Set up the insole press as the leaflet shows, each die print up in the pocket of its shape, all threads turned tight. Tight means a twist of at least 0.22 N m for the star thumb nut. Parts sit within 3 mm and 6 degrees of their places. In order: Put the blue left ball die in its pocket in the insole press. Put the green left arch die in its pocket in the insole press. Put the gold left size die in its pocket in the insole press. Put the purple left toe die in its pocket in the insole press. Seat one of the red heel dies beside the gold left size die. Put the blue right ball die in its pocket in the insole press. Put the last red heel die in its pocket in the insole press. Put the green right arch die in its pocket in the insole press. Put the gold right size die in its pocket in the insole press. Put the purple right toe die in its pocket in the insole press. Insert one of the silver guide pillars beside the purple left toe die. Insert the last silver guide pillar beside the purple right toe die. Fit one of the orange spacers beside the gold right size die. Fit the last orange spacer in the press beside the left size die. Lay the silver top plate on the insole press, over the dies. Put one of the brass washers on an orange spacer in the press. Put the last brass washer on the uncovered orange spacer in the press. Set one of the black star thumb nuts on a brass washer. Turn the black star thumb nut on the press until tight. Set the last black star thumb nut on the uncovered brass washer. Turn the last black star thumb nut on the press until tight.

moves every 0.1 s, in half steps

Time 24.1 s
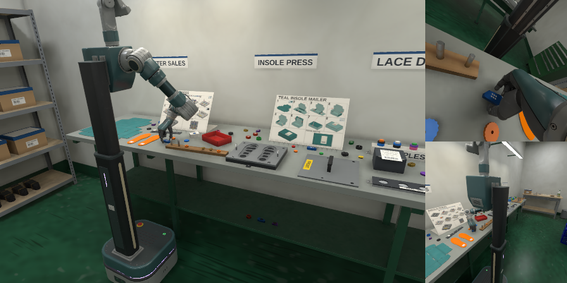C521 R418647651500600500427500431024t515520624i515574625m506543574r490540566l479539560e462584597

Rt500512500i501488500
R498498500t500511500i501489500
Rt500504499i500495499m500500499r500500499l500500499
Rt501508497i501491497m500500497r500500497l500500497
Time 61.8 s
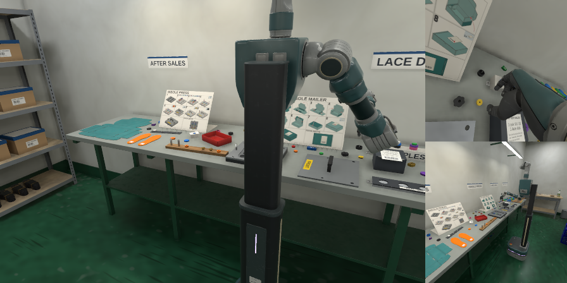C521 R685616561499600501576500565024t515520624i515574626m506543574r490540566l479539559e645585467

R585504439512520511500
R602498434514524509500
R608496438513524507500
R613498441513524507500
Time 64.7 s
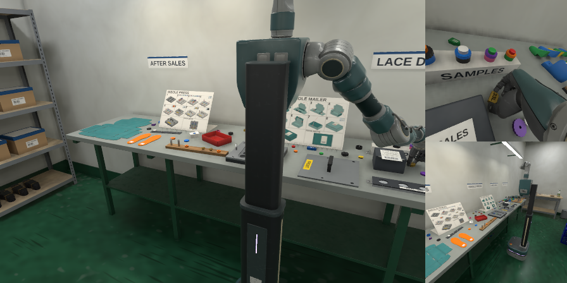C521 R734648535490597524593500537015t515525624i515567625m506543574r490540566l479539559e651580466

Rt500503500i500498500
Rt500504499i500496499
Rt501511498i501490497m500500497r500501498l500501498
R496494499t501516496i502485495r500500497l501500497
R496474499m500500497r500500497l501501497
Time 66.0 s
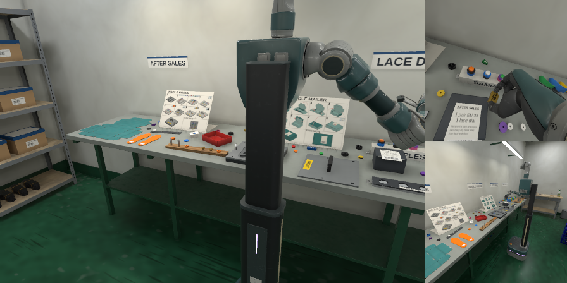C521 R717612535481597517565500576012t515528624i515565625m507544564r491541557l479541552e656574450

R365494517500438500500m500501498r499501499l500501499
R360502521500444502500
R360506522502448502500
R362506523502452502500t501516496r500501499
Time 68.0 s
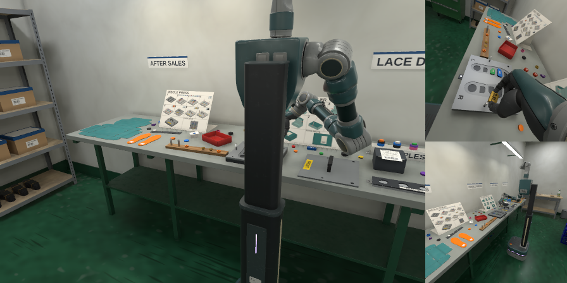C521 R577616564481596481428499569013t515528624i515565625m507545563r490542556l478542551e629592482

R374526542502472500500e457490585
R378536543502474500500e450488579
R384544542500476500500
R398548537500480500500
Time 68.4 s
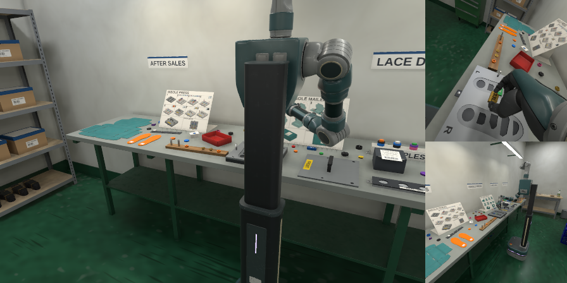C521 R552624573485596477416500554013t515528624i515565625m507545563r490542556l478542551e617590499

R415550533502484500500e446484552
R437550525502490500500e471478547
R455548517502492500500e489474543
R475544511e499478531
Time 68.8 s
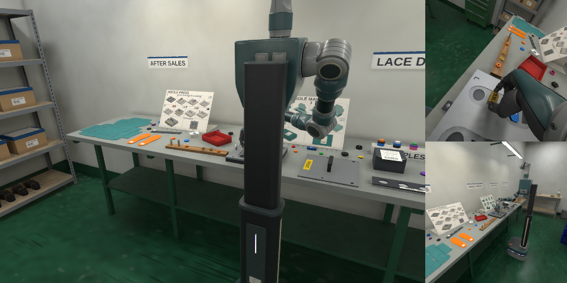C521 R539634578487596477411500546013t515528624i515565625m507545563r490542556l478542551e610586510

R489536506e502486519
R496520501e502494509
hold
hold
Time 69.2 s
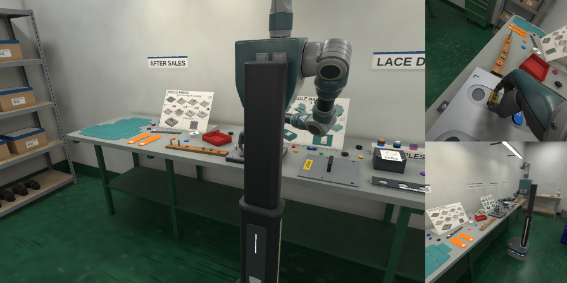C521 R538638579487596477411499546013t515528624i515565625m507545563r490542556l478542551e610584512

hold
hold
R500500498
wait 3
R500502500500498500500
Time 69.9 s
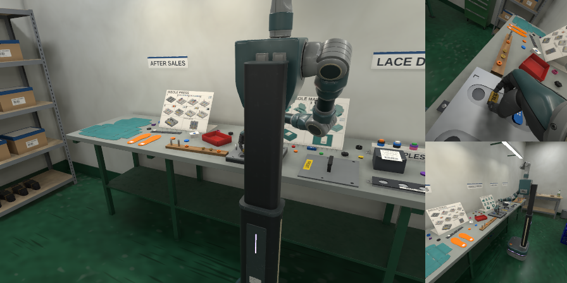C521 R538638579487596477412499547013t515528624i515565625m507545563r490542556l478542551e610584512

R502506500
R502508502e504492509
R500508500e508490510
R502508500e508490510
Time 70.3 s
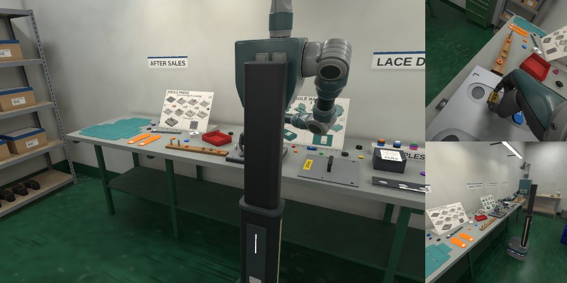C521 R539639579487596477411499546013t515528624i515565625m507545563r490542556l478542551e611583513

R500508498e507492508
Re507492508
R498502498
hold
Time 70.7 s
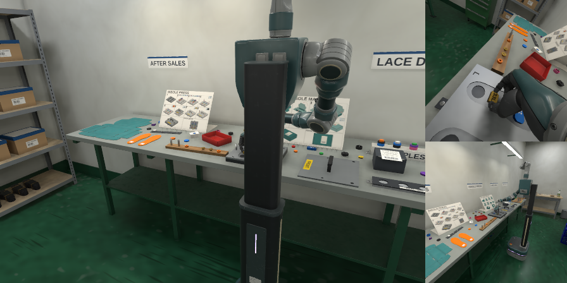C521 R539640579487596477411499546013t515528624i515565625m507545563r490542556l478542551e612581514

hold
hold
R498500500
Re506492510
hold
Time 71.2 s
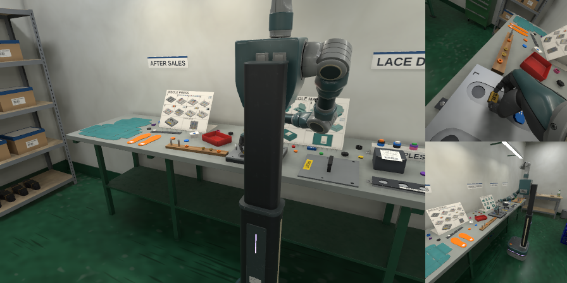C521 R539641579487596477411499546013t515527624i515565625m507545563r490542556l478542551e612581515

R500500500e508490510
Re503492507
hold
hold
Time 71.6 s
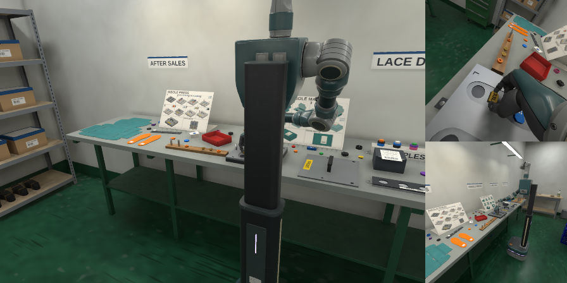C521 R539641580487596477411499546013t515527624i515565625m507545563r490542556l478542551e614579516

hold
Rt500508498i501492498
Rt501500500i500499500
Rt500499500i500501500
Rt500499500i500501500
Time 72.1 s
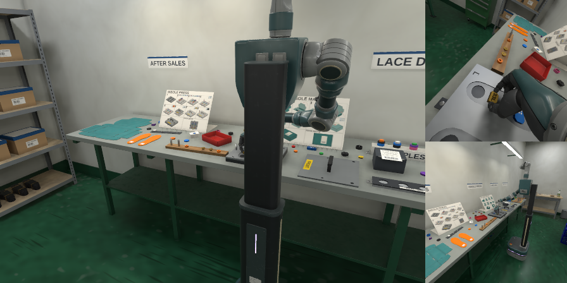C521 R539641580487596477411499546015t515526624i515567625m507545563r490542556l478542551e614580516

R498502498t499498500i500502500
hold
Rt499497500
Rt500497500
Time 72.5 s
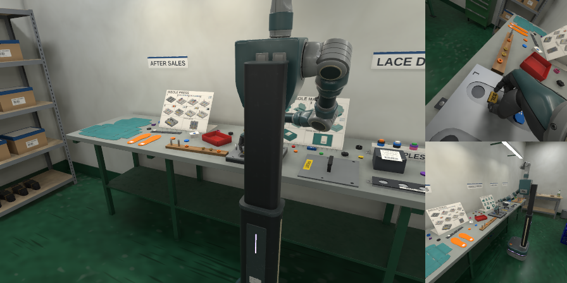C521 R539641580487596477411499546017t515525624i515568625m507545563r490542556l478542551e614580516

R500490498500504500500
R507470497500512500500
R519454496502528498500m500500501r500500501
R537446492503550497500i500501500m500499505r500498503l500500503
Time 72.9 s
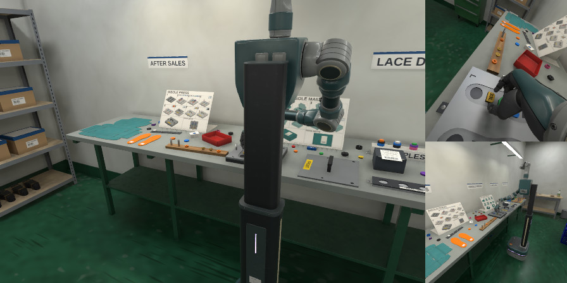C521 R542634579485597480419499558019t515523624i515568625m507545563r490542557l478542551e619580514

R552450485505568497500m500499506r500498506l500499504
R564462481505574497500i500501500m500500506r500499504l501497504
R571472483505576495500i500501500m500500502r500500503l501498504
R580476489504576493500m500500502r500500502l500500503
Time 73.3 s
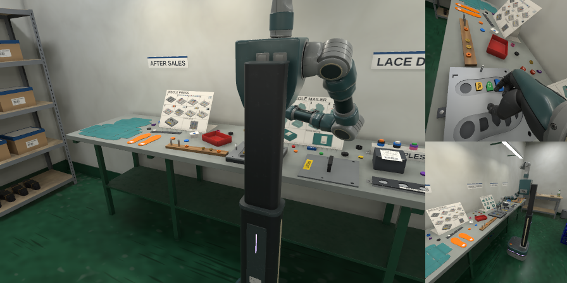C521 R556626577480598493460499592020t515523624i515570625m507544569r490540562l479539557e631584499

R584474500502574492500t500501500m500500502r500500502l500500503
R581466512502572492500r500500502
R567462523500570492500m500500502r500500502
R547462529498568491500m499500502r500500502
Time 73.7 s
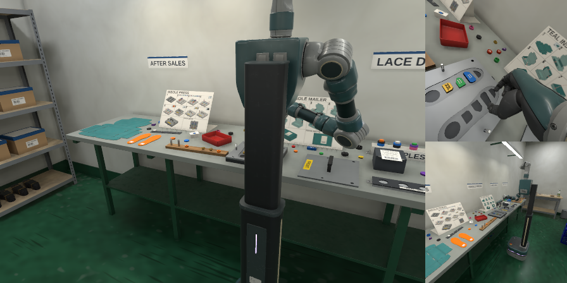C521 R573619580484599503511499599019t515524624i515570625m507544572r490540565l479539559e631589490

R526468530497560493500l500500501
R509478524499546494500m500500502
R501488515499530496500
R499496506
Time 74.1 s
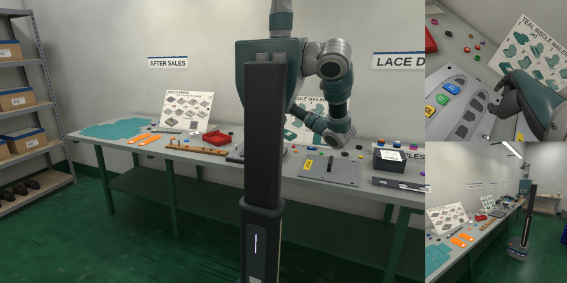C521 R576615584488599506539499592019t515524624i515571625m506544574r490540566l478539560e622591494

Rm500500501
hold
hold
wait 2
R494500501
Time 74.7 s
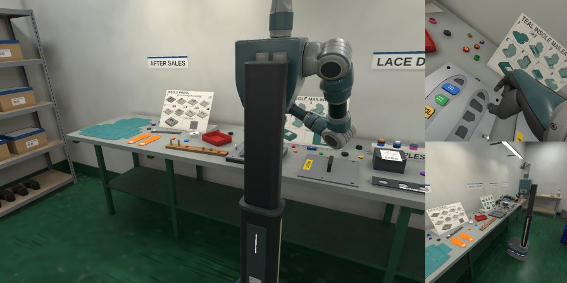C521 R576615584488599506539499592019t515524624i515571625m506544574r490540566l478539560e621591494

hold
hold
hold
hold
B500502500
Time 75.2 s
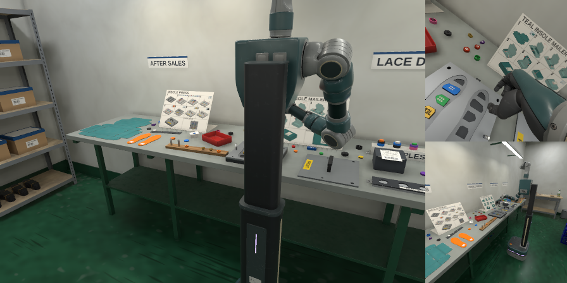C521 R576615584488599506539499592019t515524624i515571625m506544574r490540566l478539560e621591495

B500505500
B501509500
B502513500
B502517500
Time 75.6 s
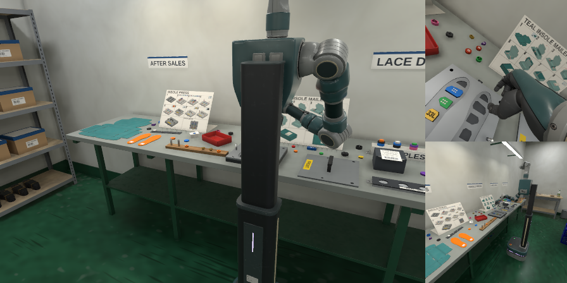C521 R573615587488599506539499592019t515524624i515571625m506544574r490540566l478539560e618591497

B502520500
B502524500
B502527500
B503531500
